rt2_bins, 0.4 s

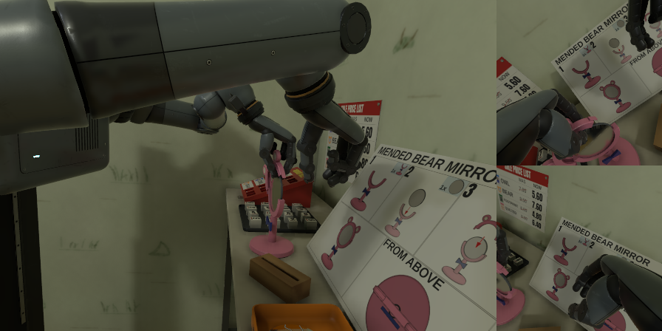R 616 -25 223, -13 30 -95, 91 41 1, 20, tips 17 29 123, 25 65 125, 6 65 125, -13 40 66. L 536 155 184, 7 -1 -100, -96 -28 -7, 0, tips 17 -40 121, 24 -54 124, 6 -53 123, -14 -43 56. Base. Camera 577 -504 309, -16 97 -17, 98 18 7

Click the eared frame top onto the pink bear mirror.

0 128 128 128 128 128 128 201 128 128 128 128 128 128 128 128 128 128 128 128 128 128 119 128 128 128 255 128 128 128 128 128 128 128 128 128 128 128 128 128 128 128
